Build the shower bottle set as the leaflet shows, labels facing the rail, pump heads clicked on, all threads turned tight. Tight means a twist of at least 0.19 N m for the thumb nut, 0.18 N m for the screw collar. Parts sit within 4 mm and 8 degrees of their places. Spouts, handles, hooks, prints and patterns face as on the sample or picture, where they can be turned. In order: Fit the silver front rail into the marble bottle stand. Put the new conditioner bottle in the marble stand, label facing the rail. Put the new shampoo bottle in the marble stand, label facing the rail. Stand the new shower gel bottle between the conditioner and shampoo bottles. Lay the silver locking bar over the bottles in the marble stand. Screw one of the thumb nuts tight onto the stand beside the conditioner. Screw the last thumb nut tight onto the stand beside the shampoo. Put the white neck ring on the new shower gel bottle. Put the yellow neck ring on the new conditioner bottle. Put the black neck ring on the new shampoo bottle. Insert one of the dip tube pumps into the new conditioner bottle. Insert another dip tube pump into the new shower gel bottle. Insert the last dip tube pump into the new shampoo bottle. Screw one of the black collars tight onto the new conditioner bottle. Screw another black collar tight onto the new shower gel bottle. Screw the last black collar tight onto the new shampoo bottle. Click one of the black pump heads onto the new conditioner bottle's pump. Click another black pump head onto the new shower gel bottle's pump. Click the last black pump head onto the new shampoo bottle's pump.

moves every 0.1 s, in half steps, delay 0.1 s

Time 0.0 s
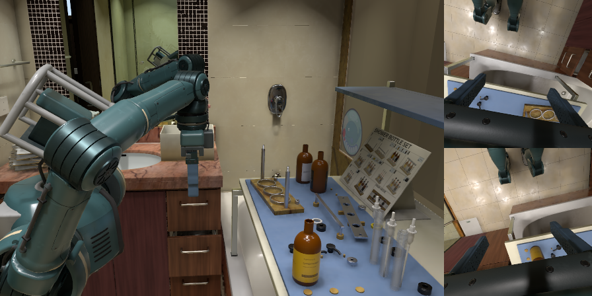C516 R484577445500600499492501600110e449538379 L479571519499600501492499600110e420543559

hold
R500498500 L500498500
R500490500e500490500 L500490500e500490500
R500480500e500478500 L500480500e500478500
R500470500e500468500 L500470500e500468500
R500462500e500462500 L500462500e500462500
R500454500e501458502 L500454500e501458497
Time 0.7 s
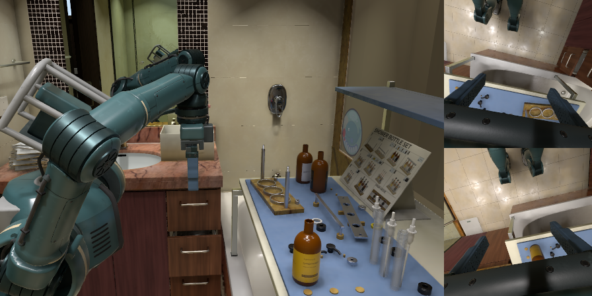C516 R484573445500600499492501600110e449534379 L479566519499600501492499600110e420539558

R498450501e499458503 L500450500e501456497
R500452500e499458503 L500452500e501458497
R500458500e500460500 L500458500e500458500
R500460500e502460499 L500460500e500460500
R500460500e500460500 L500460500e500460500
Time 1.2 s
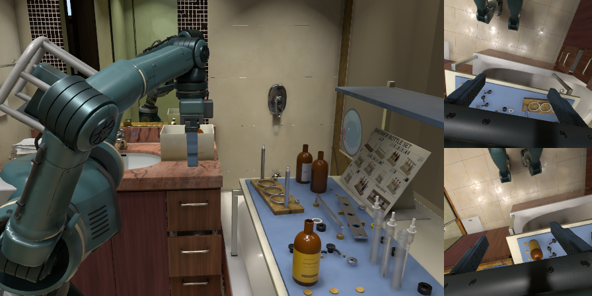C516 R484560445500600499492501600110e449522380 L479553518499600501492499600110e421527558

R500462500e500460500 L500462500e500460500
R500462500e500460500 L500460500e500460500
R500462500e500460500 L500462500e500460500
R500460500e500460500 L500460500e500460500
R500460500e500460500 L500460500e500460500
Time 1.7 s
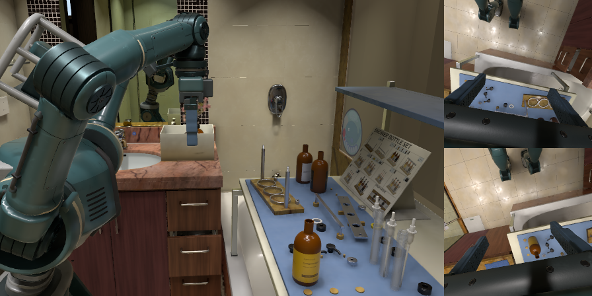C516 R484549445500600499492501600110e449511380 L479542518499600501492499600110e421516558

R500460500e500460500 L500460500e500460500
R500458500e500460500 L500460500e500460500
R500462500e500460500 L500462500e501460502
R500460500e500460500 L500460500e500460500
R500460500e500460500 L500460500e500460500
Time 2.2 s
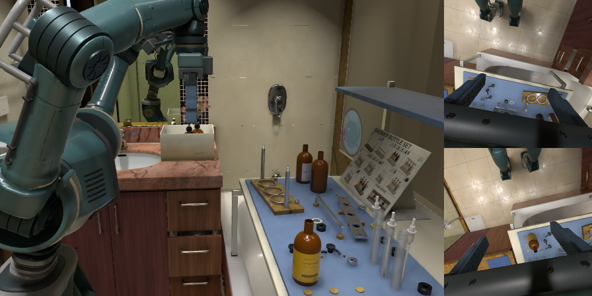C516 R484537445500600499492501600110e449500380 L479531518499600501492499600110e421505558

R500460500e500460500 L500460500e500460500
R500462500e500460500 L500462500e500460500
R500462500e500460500 L500462500e500460500
R500460500e500460500 L500460500e500460500
R500464500e502462499 L500464500e499462503
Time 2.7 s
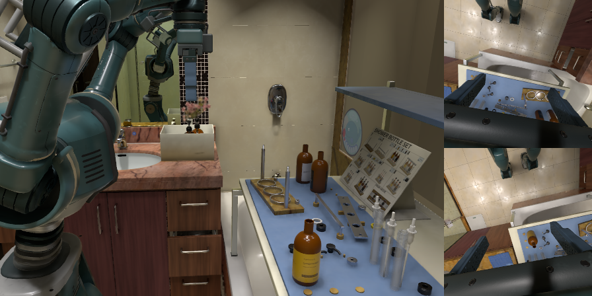C516 R484526445500600499492501600110e449489380 L479520518499600501492499600110e421494558

R500474500e503462497 L500474500e501464506
R500484500e501474497 L500484500e500476504
hold
hold
hold
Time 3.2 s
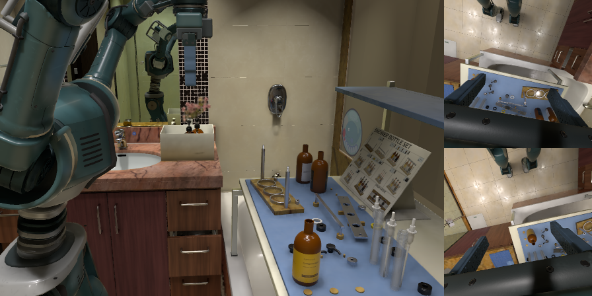C516 R483520445500600499492501600110e449481379 L479514518499600501492499600110e420486559

L500498500
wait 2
B501501505
B504504513
B507507523
B509509532
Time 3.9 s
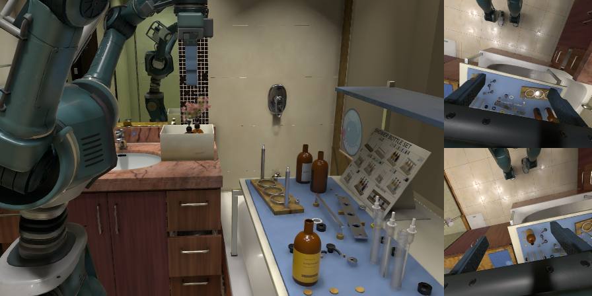C516 R484520447500600500490500600110e451481381 L478514520500600501490499599110e419486560

B511512540
B513514547
B515516555
B517518562
B518520567
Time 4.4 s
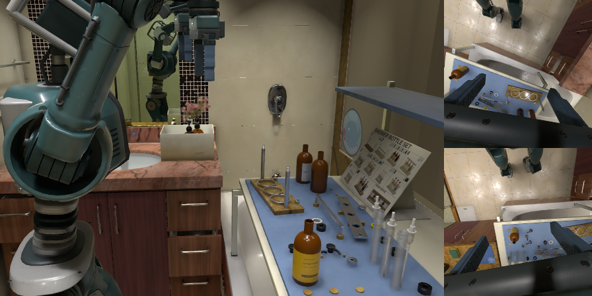C516 R490520469500600500474500597110e468481398 L472514541499600501474499597110e407486570

B519522572
B520523576
B521524578
B521524580
B521524579
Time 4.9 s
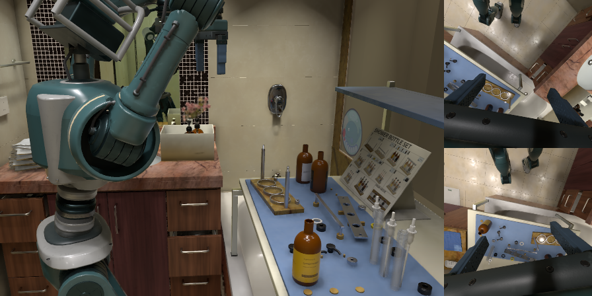C516 R491520508500600499448501586110e490481435 L454514572499600500448499585110e384486582

B521524579
B521524578
B520522575
B518521570
B517520565
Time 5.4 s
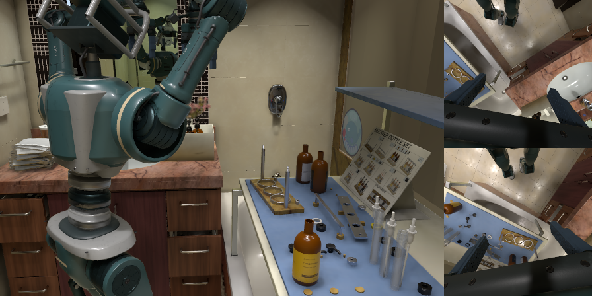C516 R480520549500600499425501566110e501481478 L426514599499600500425500566110e356486587

B516517558
B514515552
B512513545
B510511537
B508508528
